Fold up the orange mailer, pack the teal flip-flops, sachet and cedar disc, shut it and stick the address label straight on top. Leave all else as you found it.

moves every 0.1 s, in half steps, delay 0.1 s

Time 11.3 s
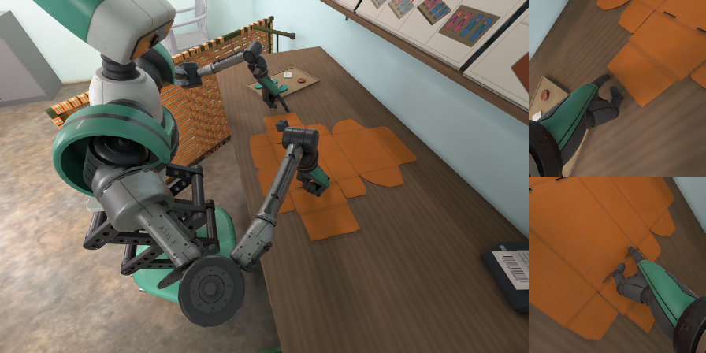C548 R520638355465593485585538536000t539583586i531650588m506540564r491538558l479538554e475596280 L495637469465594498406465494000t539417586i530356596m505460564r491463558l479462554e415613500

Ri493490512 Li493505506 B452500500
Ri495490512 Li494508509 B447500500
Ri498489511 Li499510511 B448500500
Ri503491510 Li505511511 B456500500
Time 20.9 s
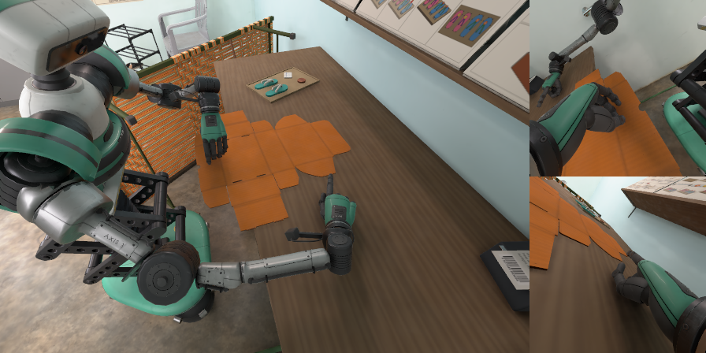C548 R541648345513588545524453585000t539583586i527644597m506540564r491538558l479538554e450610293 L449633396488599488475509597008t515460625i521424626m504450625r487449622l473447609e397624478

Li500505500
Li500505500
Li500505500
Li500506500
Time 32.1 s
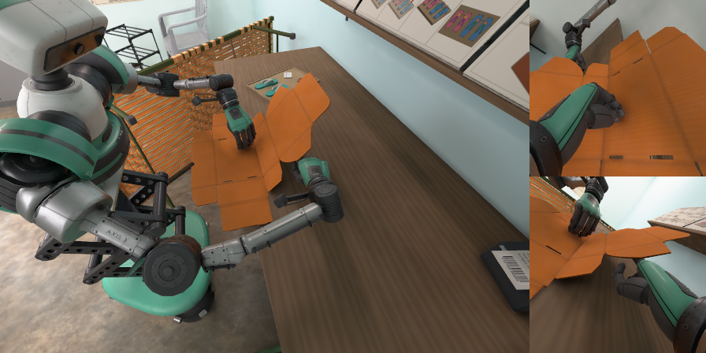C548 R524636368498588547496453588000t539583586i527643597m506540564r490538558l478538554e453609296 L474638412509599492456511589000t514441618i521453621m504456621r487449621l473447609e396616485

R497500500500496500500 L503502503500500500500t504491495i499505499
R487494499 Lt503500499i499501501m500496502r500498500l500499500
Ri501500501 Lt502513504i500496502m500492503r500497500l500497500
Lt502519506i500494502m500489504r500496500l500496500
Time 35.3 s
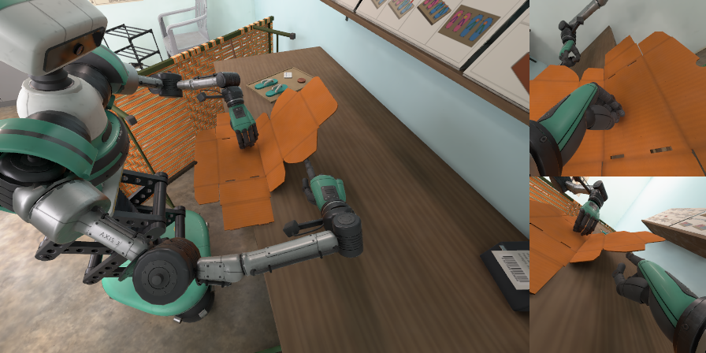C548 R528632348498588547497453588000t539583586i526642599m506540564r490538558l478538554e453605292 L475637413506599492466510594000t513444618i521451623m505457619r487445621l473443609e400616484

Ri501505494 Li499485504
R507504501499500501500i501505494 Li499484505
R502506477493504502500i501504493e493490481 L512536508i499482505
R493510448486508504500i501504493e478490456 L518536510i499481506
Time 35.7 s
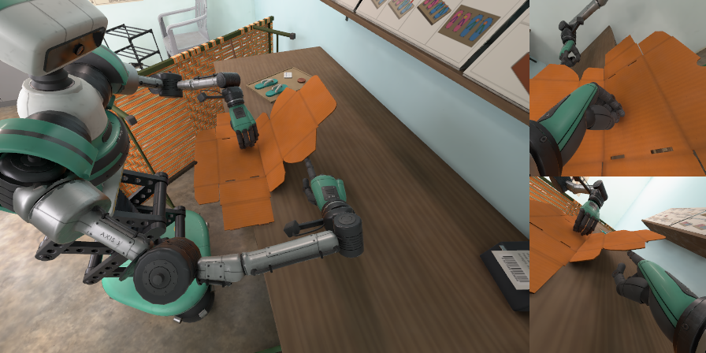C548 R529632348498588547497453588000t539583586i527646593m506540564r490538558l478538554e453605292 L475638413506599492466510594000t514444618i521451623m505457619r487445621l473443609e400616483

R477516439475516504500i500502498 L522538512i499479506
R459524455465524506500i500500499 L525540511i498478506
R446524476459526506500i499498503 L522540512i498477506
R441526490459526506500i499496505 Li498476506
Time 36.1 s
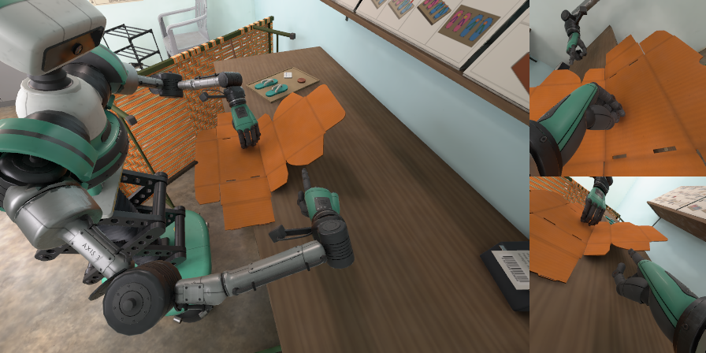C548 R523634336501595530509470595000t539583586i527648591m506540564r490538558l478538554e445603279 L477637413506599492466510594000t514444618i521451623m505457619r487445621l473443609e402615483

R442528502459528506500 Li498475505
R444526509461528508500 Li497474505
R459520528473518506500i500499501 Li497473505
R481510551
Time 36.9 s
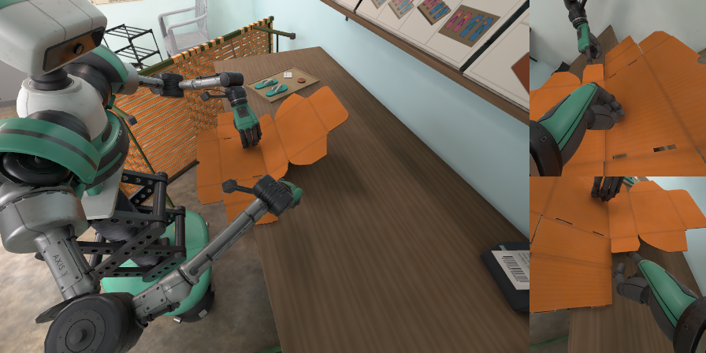C548 R504638341498600495533505594000t539583586i526643597m506540564r490538558l478538554e436597268 L478637414506599492466510594000t514443618i521450623m505457619r487445621l473443609e402615482

R486492509516492515500
R488496513518490516500i502503495
R490500520518488519500i500504493e506506508
R490502526520488523500i498505493 Li496470504
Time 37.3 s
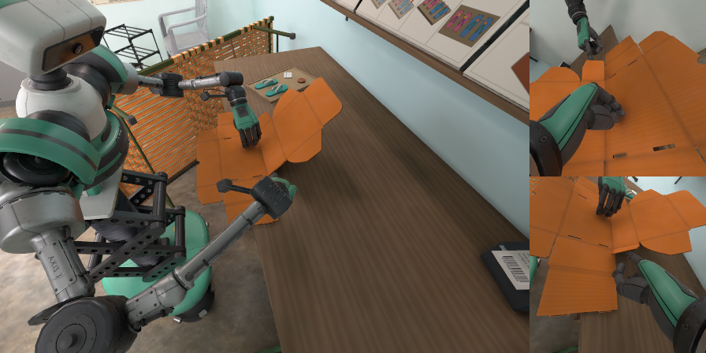C548 R499635343490599505528498596000t539583586i529645596m506540564r490538558l478538554e435597267 L478637414506599492466510594000t513444618i521450625m505457619r487445621l473443609e402615483

R492504530519488520500i497505493 Li496469504
R493508534518488519500i497504493
R496506537511492512500i500504494 Li496467503
R498502538502496504500i503503495 Li496466503
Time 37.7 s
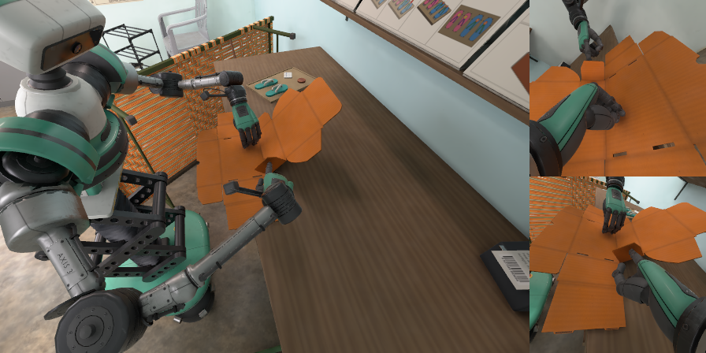C548 R495635350475595517520488597000t539583586i524649590m506540564r490538558l478538554e438601271 L478637414506599492466510594000t513444618i521450626m505458619r487445621l473443609e402615483

R501500538497500497500i507503494 Li496468503
R506504538495502493500i508501498 Li496470503
R509508538495500493500i507498502 Li496472502
R515512535493500493500i503497504 Li496473502
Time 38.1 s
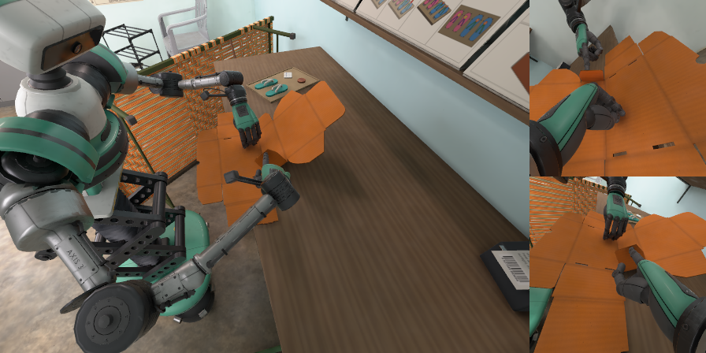C548 R494635358476596516519488597000t539583586i530650587m506540564r490538558l478538554e440603274 L478637414506599492466510594000t513444618i521449626m505458619r487445621l473443609e402615483

R519512530485502489500i497494509 Li496474502
R521508524478502483500i490489514 Li496476502
R522504520475500480500i486489513 Li496477501
R524504516475500480500i487490510 Li497481500
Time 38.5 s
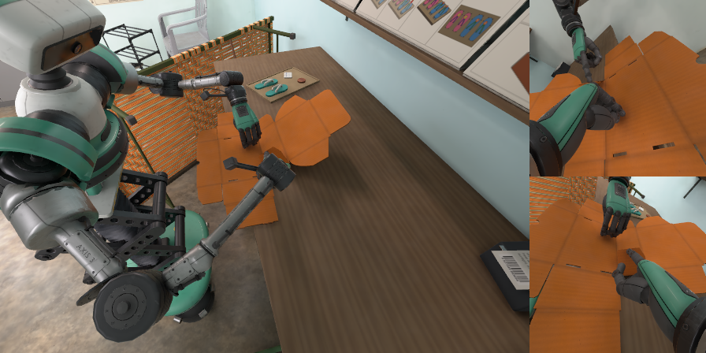C548 R496636364485599506519497598000t539583586i529644596m506540564r490538558l478538554e445603279 L478637414506599491466510594000t513444618i521450625m505458619r487445621l473443609e402615483

R523510513484500485500i491495503
R522514509i500504495 Li498485505
R509508502503500503500i509505494 Li500494506
R493498493509502508500i513509490 Li500496505
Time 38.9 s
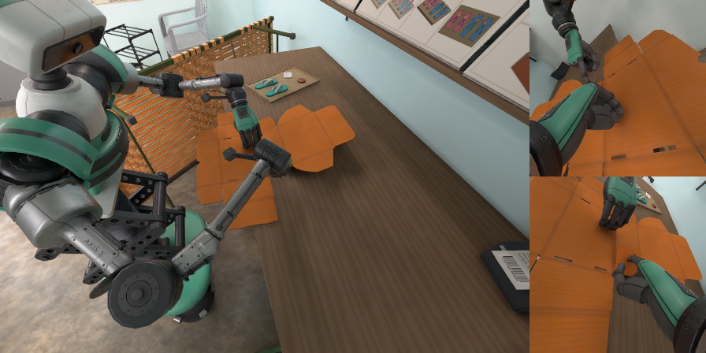C548 R500637366495600494519507598000t539583586i517636603m506540564r490538558l478538554e448602282 L478638413506599492466510594000t513443618i521449620m505457619r487445621l473443609e402615482

R484496485518500516500i514510487 Li500495505
R482500481527498524500i514507490 Li500493505
R487502475524498524500i508502496
R491500471517500518500i498498504e480496474 Li500490505
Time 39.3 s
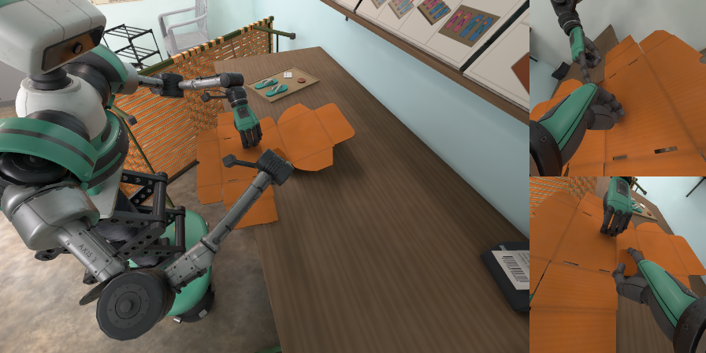C548 R496636363485599508518495598000t539583586i535649589m506540564r490538558l478538554e444603278 L478638413507599492466510593000t514444618i521452622m505457619r487445621l473443609e402615482

R497498468511500512500i488494510e485490475 Li500489505
R502500464506498511500i486491512 Li500488505
R512508457503498508500i486489513 Li499487505
R517512451502500507500i492494506 Li499486504
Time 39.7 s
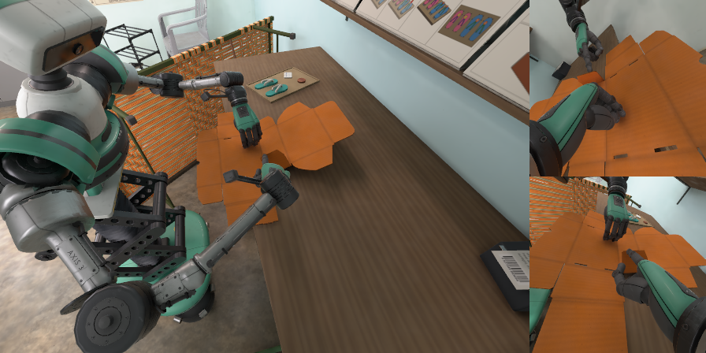C548 R494634356476595517519487597000t539583586i527644597m506540564r490538558l478538554e440602273 L478637414507599492466510593000t514445619i522452625m505458619r487445621l473443609e402615482

R516510464502500507500i501502498 Li499484503
R511506485i505505495 Li498484503
Ri506505495 Li498482503
Li498481502
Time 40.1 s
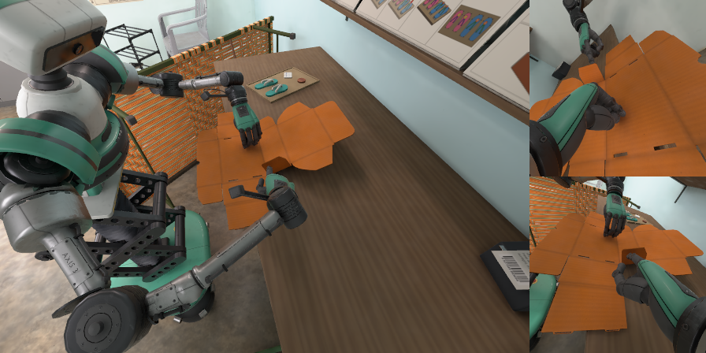C548 R495635349472594519519486597000t539583586i523641600m506540564r490538558l478538554e438602271 L478637414506599492466510593000t514446619i521451625m505458619r487445621l473443609e402615483

Li497480502
R507504501500500500500 Li497479501
R507506501 Li497478504
Re499494501 L509540508i497479505e491500498
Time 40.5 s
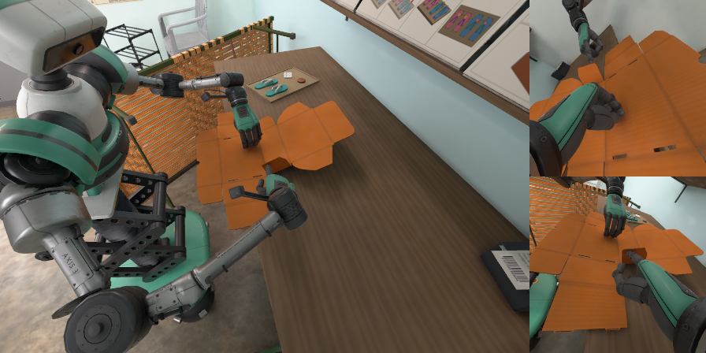C548 R495636349472594519519486597000t539583586i527644597m506540564r490538558l478538554e438602271 L478638413506599492466510594000t513445619i521450622m505458619r487445621l473443609e402615482

R506506503e497488506 Le488492495
Re496482507 Li497479506e484486491
Re495478509 L507540507i497479507e482482490
Re493474510 Le482478487
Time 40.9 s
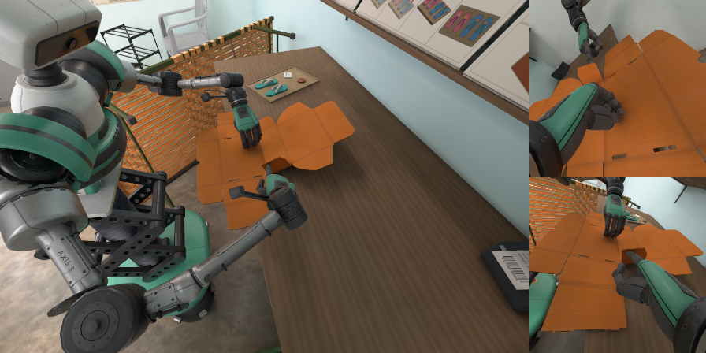C548 R495636349472594519519486597000t539583586i527644597m506540564r490538558l478538554e438599272 L478638413506599492466510594000t513444618i521449621m505458619r487445621l473443609e401613482

Re494472513 Li497478508e481474485
R506506503e492472515 Le482472484
Re494472513 L507542507i496475507e483474482
Re494474513 Li496473506e483478482
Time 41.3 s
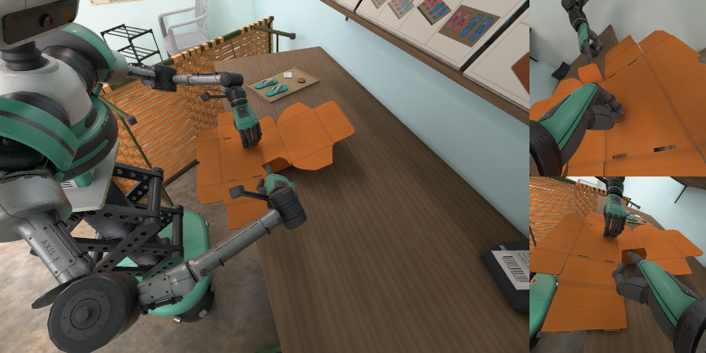C548 R495635349472594519519486597000t539583586i527644597m506540564r490538558l478538554e436593274 L478637414506599492466510594000t513445619i521450623m505458618r487445621l473443609e398605480

R507504501e495476512 L507544507e488482484
Re496480510 L509544505i496471505e489488485
R507504501 L507542504e491494489
Li496470505e494500492
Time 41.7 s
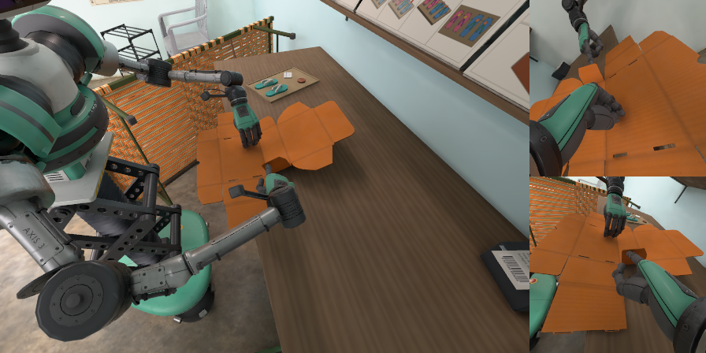C548 R495636349472594519519486597000t539583586i527644597m506540564r490538558l478538554e435588277 L478637414506599491466510594000t513445619i521450625m505458618r487445621l473443609e396599477

Li496469504
Li496468504
hold
L509544502i496467503
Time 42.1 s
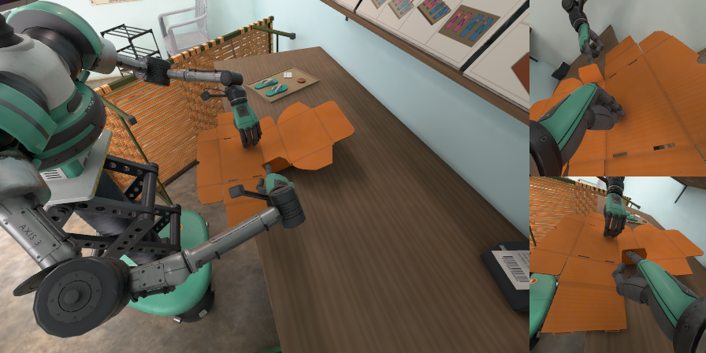C548 R495636349473594519519486597000t539583586i527644597m506540564r490538558l478538554e435587278 L478637414506599492466510594000t513445619i521450625m505458618r487445621l473443609e396598477

Li497469503
L510544501i497470503
L513544498i497471503 B499502498
L517544496i497472502 B497505497
L517544496504496501500i497473502 B495508496
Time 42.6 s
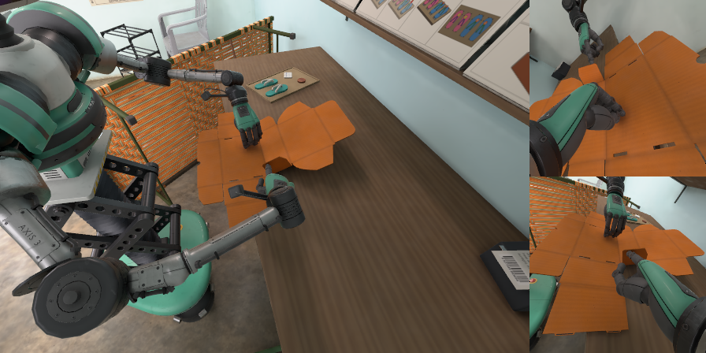C548 R495636349473594519519486597000t539583586i527644597m506540564r490538558l478538554e434587278 L479637414506599492467510594000t513446619i521450625m505458618r487445621l473443609e396598477

L518544498i497477502 B493509495
L520540496506496500500i497477504 B492511495
L520538496506496500500i497480505 B492512495
L518538498503496500500i499487505 B493511495
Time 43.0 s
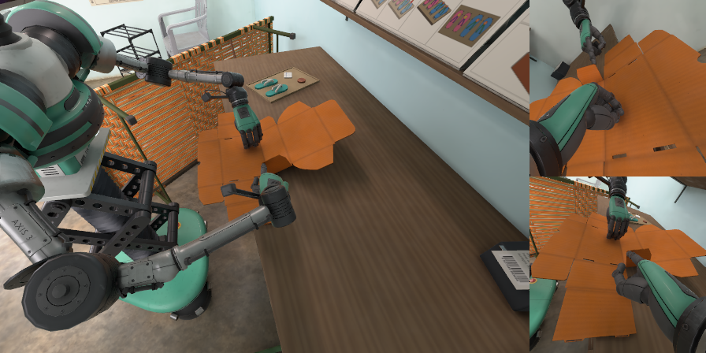C548 R490636350473594519521486597000t539583586i527644597m506540564r490538558l478538554e429587280 L479638413506599492466510594000t513445619i521448621m505458618r487445621l473443609e397598477

R506504503 L517536499i500496504 B493510495
L517536499504496501500i500499504 B494509495
L511538502 B495507496
L506538505i500493505 B497505498
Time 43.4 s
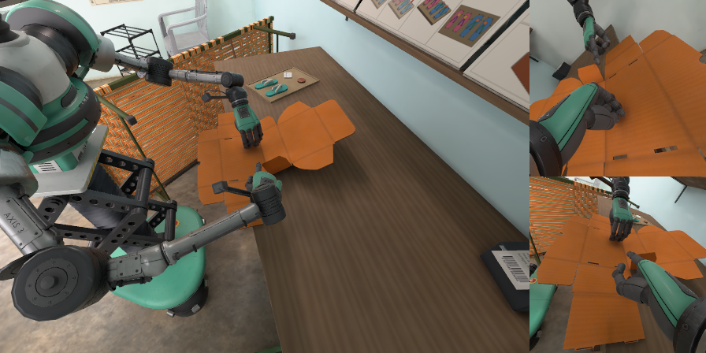C548 R487636352473594520522486597000t539583586i527644597m506540564r490538558l478538554e424587282 L479637413507599491466511593000t513445619i521451622m505458618r487445621l473443609e397599478

Li500491504
Li500490504
hold
Li499489503
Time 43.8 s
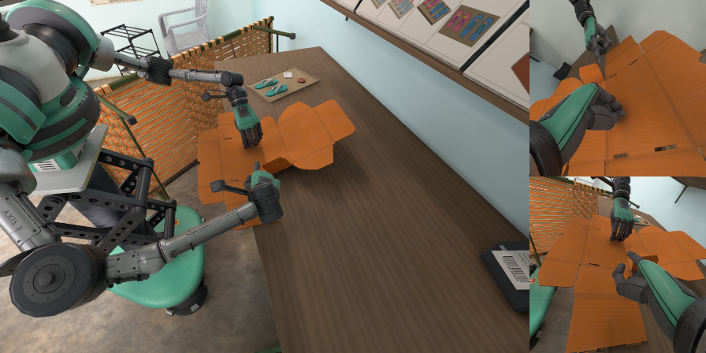C548 R486636352473594520522486597000t539583586i527644597m506540564r490538558l478538554e423587283 L479637413507599491466511593000t514446619i521451624m505458618r487445621l473443609e397598478

Li499488503
Li499487503
Li499486504
Li498485504
hold
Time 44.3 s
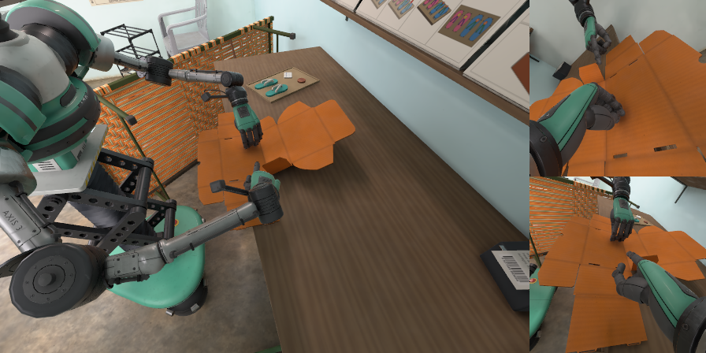C548 R486636352473594520522486597000t539583586i527644597m506540564r490538558l478538554e423587283 L479637413507599491466511593000t513446619i521450623m505458618r487445621l473443609e397598478

Li498484505
L504504501500500500500i498483505
Re497514506 Li498482505
Re492526512 Li500493502
R500500500e491530516 Li500499500
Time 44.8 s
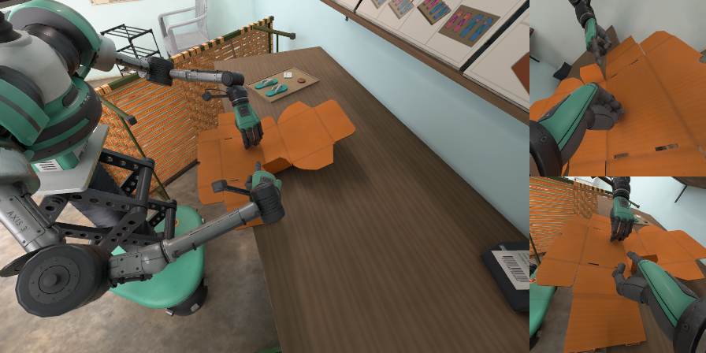C548 R487636353473594520522486597000t539583586i527644597m506540564r490538558l478538554e423588284 L479637413507599490466511593000t513445619i521446626m505458618r487445621l473443609e397599479

Re491528519
R476502503503504497500e466532496 Li499499500
R433504509507512490500e424524453
R399506514509518484500e398502422
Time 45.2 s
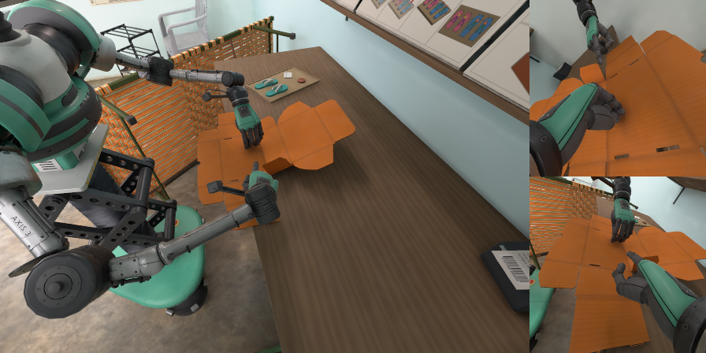C548 R483636353475594522525484596000t539583586i527644597m506540564r490538558l478538554e419595285 L480637413507599491466511593000t514445619i522447625m505458618r487445621l473443609e397598478

R388504517512518484500e394476418
R389508522513518485500e403458426
R392512524515518484500
R391516526515520484500
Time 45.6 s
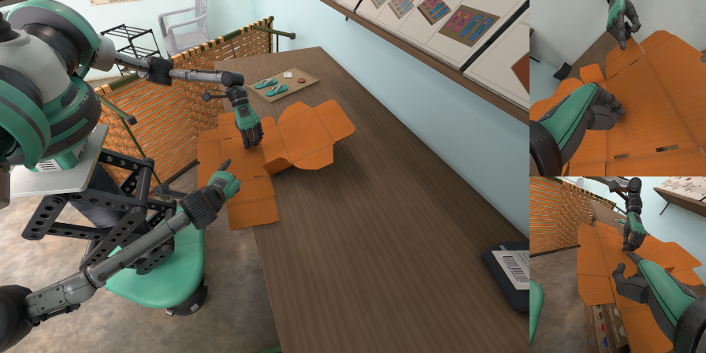C548 R460637357492595531535473590000t539583586i527644597m506540564r490538558l478538554e397591269 L480637413508599491466511593000t514445619i522447625m505458618r487445621l473443609e397598478

R392518527513520485500
R397522531513518485500
R405524533513518485500e426506495
R413526534515518484500e371564524
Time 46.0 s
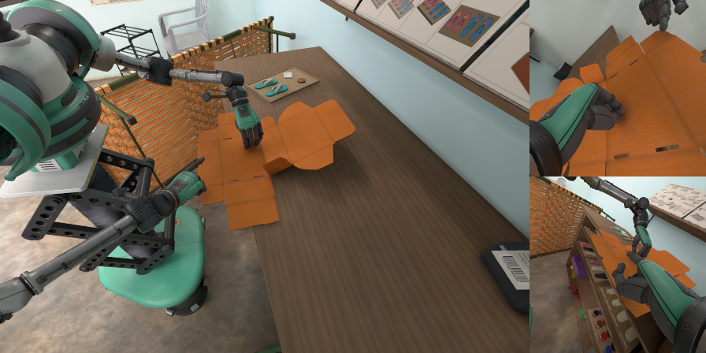C548 R438641364509591540542460581000t539583586i527644597m506540564r490538558l478538554e384577259 L480637413507599491466511593000t514445619i522447625m505458619r487445621l473443609e397599478

R419536540513522482500e345580549
R427550545510522482500e365568564
R448564555510518482500
R475574561509514487500
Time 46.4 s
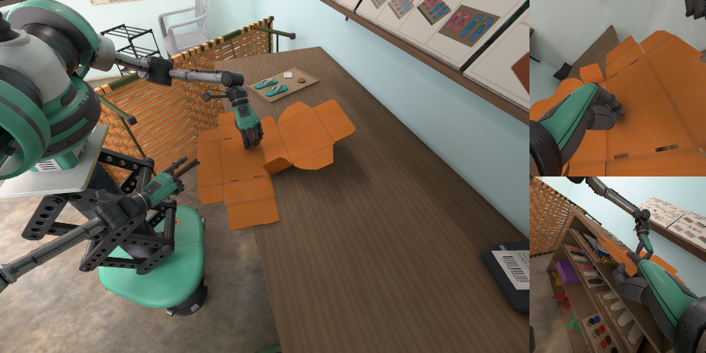C548 R422650373527585545548447570000t539583586i527644597m506540564r490538558l478538554e355591269 L480637413508599491466511593000t514445619i522447625m505458619r487445621l473443609e397598478

R507576560505510491500 L501506501
R534568552504506496500
R548538533
R549506514
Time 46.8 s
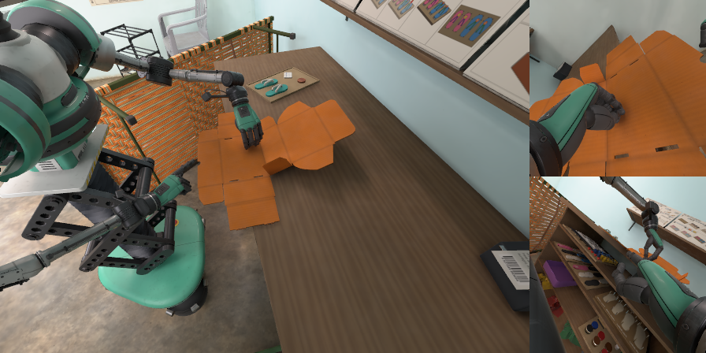C548 R425665386536581547549441564000t539583586i527644597m506540564r490538558l478538554e352606283 L480637413507599491466511593000t514446619i522447625m505458619r487445621l473443609e397598478

R539482505
R526472501
R514470499i500501498
R508468500i500504494
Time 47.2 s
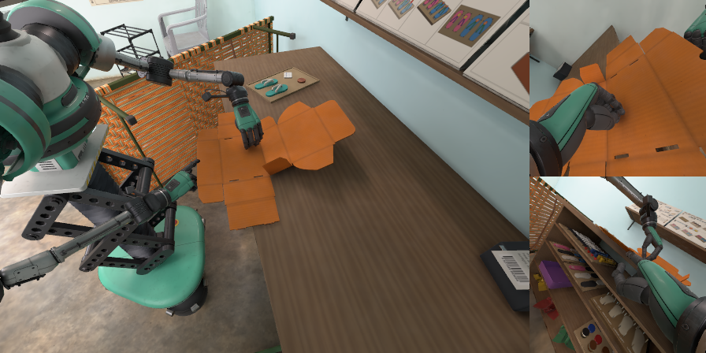C548 R432661387535581547549441564000t539583586i527642598m506540564r490538558l478538554e355610286 L480637413507599491466511593000t514446619i522447625m505458618r487445621l473443609e397598478

R507468501500500500500i498504493
R510466501i498505492
R513466501i497505493
R517466502i497503497e487508518
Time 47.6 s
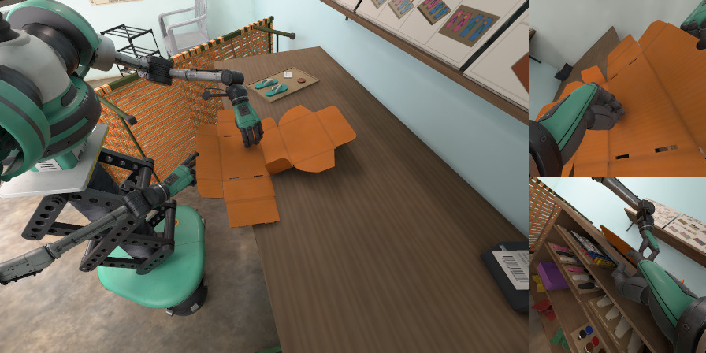C548 R433655387535581546549442565000t539583586i527643595m506540564r490538558l478538554e352610287 L480635413508599490466512593000t514446619i521448624m505458618r487445621l473443609e397598478

R523466504i496499503e491512522
R530468505i495496506
R536472505500500500500i495495506
R539474505499498501500i495502499
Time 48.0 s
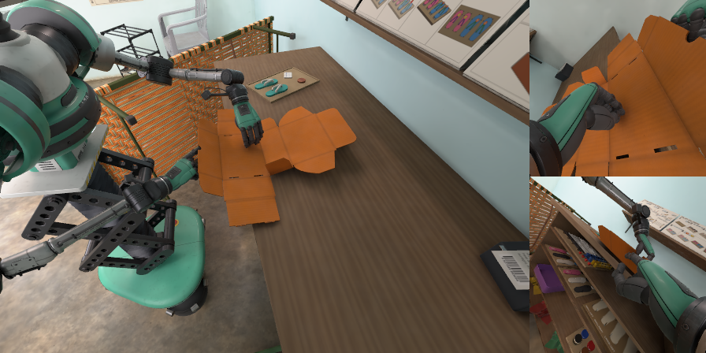C548 R437648388535581547548442565000t539583586i527637604m506540564r490538558l478538554e351612291 L480635413508599490466512593000t514446619i521448624m505458618r487445621l473443609e397598478

R541474502495498506500i494510489
R541474499488500511500i493513486
R541476496482500514500i492511487 L497520503
R539480495480500517500i492510487
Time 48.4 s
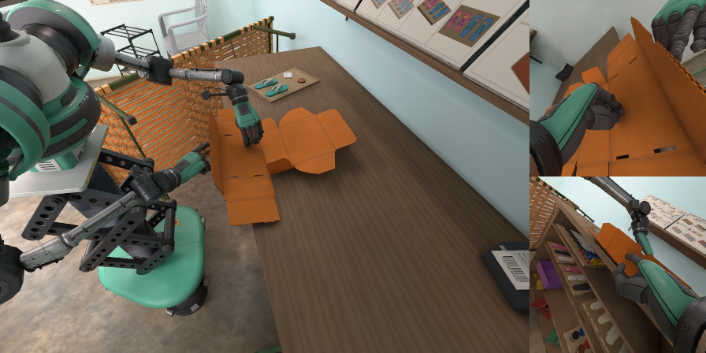C548 R444643388530586542549449571000t539583586i526640601m506540564r490538558l478538554e356617295 L480635413508599490466512593000t514446619i521448624m505458618r487445621l473443609e397598478

R535486494478500518500
R532490494474498520500i497506491
R527490494470498521500i502501497
R524488494469500523500i507497504
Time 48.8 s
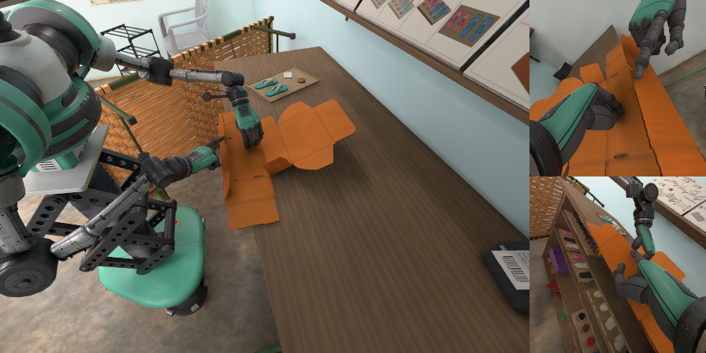C548 R451640386518595527552468579000t539583586i522649589m506540564r490538558l478538554e366622302 L480637413508599491466511593000t514446619i522447625m505458618r487445621l473443609e397599478

R520492496470500521500i510490513
R517496496469498520500i512492510
R514496499470498519500i508490511
Ri497489511
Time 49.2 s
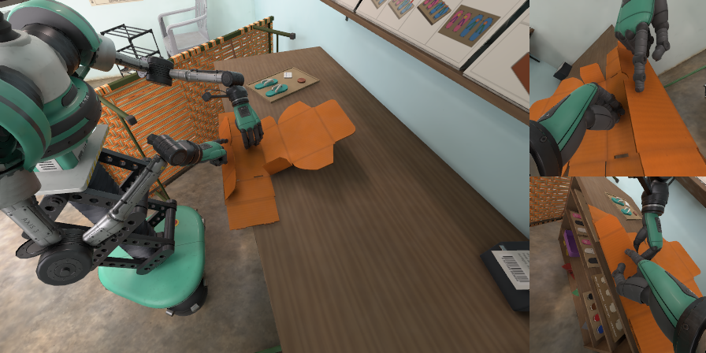C548 R454638385504600506554492584000t539583586i536643596m506540564r490538558l478538554e383624308 L480637413508599491466511593000t514446619i522447625m505458618r487445621l473443609e397598478

R490512502516502491500i486491510e448502486
R470522503545504473500i487494507e370494456
R459524504552506466500i488502499
R455524505548508468500i488509490
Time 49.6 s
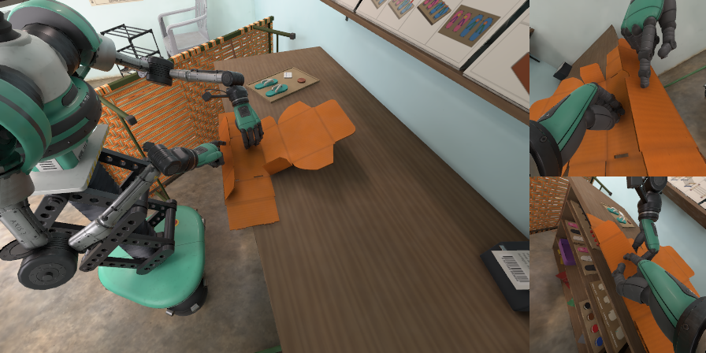C548 R451640386514596524553472580000t539583586i527635605m506540564r490538558l478538554e375624306 L480637414508599491466511593000t514446619i522447625m505458618r487445621l473443609e397598478

R444534506542508471500i489512486
R442536505533508476500i495511486
R462524501516506488500i506508489
R487510499505502497500i513502497
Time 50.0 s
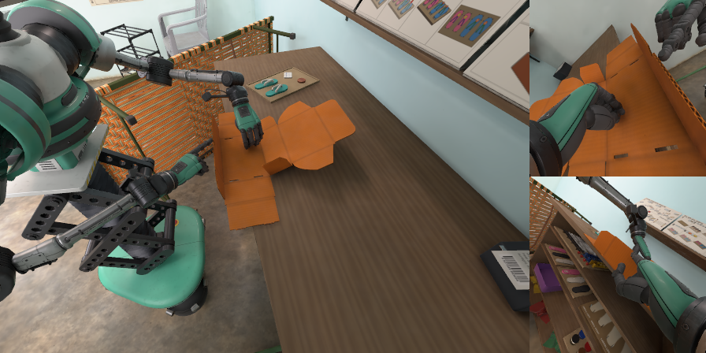C548 R440645388534582546548442566000t539583586i517648590m506540564r490538558l478538554e353615294 L480637413508599491466511593000t514446619i522447625m505458618r487445621l473443609e397598478

Ri513498502
Ri505494508
Ri499495507
Ri496496506
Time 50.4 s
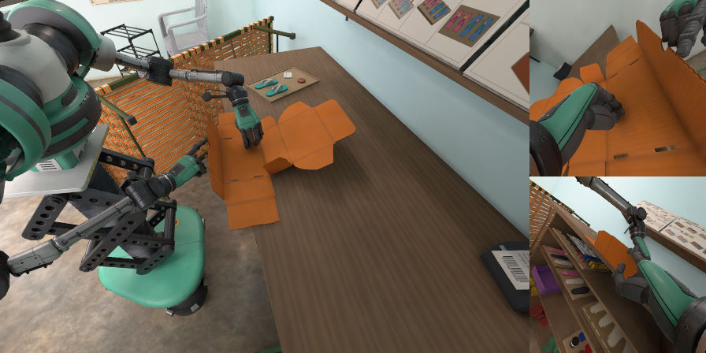C548 R440646388535581547548441565000t539583586i530647592m506540564r490538558l478538554e352613292 L480637413507599491466511593000t514446619i522447625m505458618r487445621l473443609e397598478

R499500499i493493509
R496500499i491490511
Ri490488512
Ri491488511
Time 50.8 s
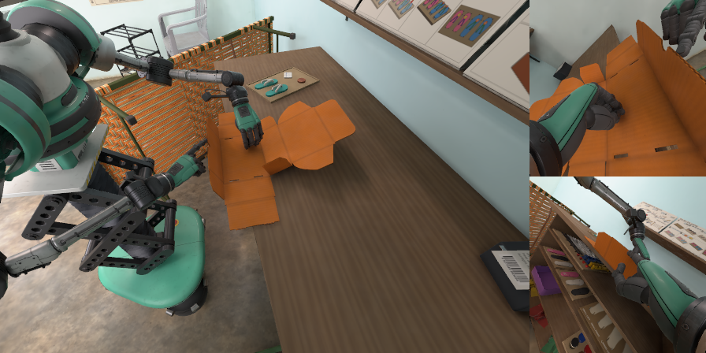C548 R439645388535580548547441565000t539583586i526645596m506540564r490538558l478538554e352613291 L480637414508599491466511593000t514446619i522447625m505458618r487445621l473443609e397598478

Ri493488511
Ri496488511
Ri499489510
Ri501490510
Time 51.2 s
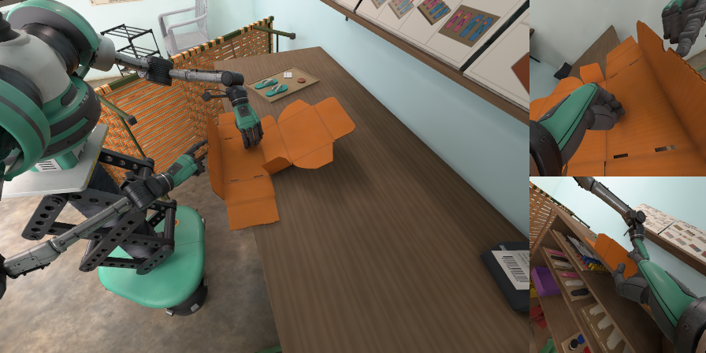C548 R439645388536580548547440565000t539583586i524643598m506540564r490538558l478538554e352613291 L480637413508599491466511593000t514446619i522447625m505458618r487445621l473443609e397598478

Ri503491509
R501508493i503493508
R489508458495500506500i503494507
R479506422493498505500i499495505
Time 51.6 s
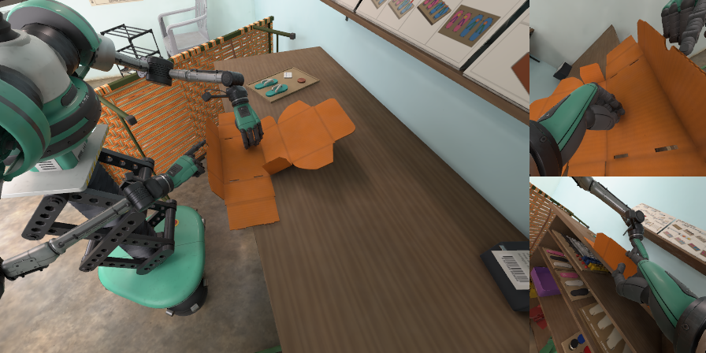C548 R439645387536580548547440565000t539583586i531642599m506540564r490538558l478538554e353612290 L480637413508599491466511593000t514446619i522447625m505458618r487445621l473443609e397598478

R478502402492498506500i494501499
R482498400490496508500i497505494
R490496413486492509500i499506494
R497494422482492508500i501505494
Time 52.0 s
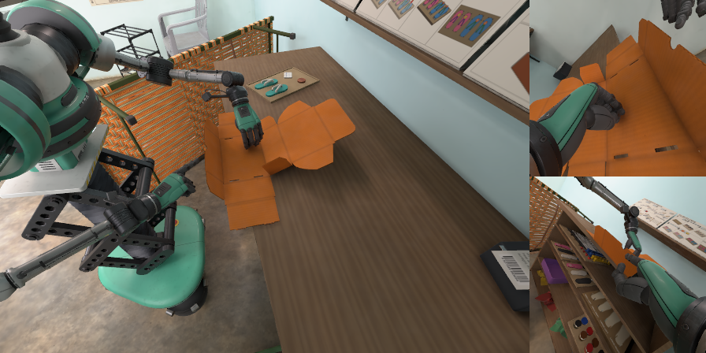C548 R434645365531584544548446569000t539583586i526640602m506540564r490538558l478538554e359591268 L480637413508599491466511593000t514446619i522447625m505458618r487445621l473443609e397598478

R502494435482492508500i501505494
R506494454485492508500i500501498
R511496467486494506500e529454491
R511496472486494506500e497482497
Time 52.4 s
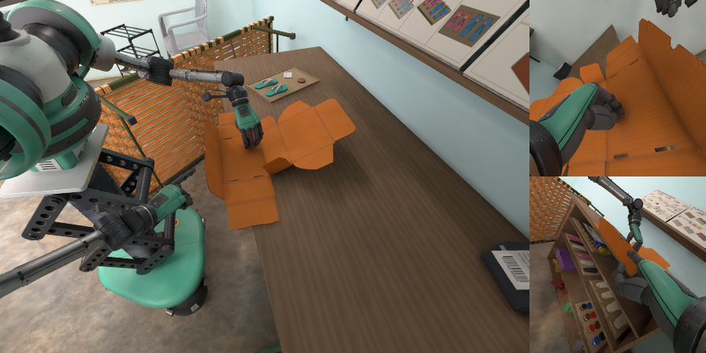C548 R435644353524590536546457578000t539583586i527644597m506540564r490538558l478538554e373569257 L480637413507599491466511593000t514446619i522447625m505458618r487445621l473443609e397598478

R509494475489492506500e476500500
R508492473490492505500e470506503
R510494471488494505500e476506503
R522494463478488510500e497506500
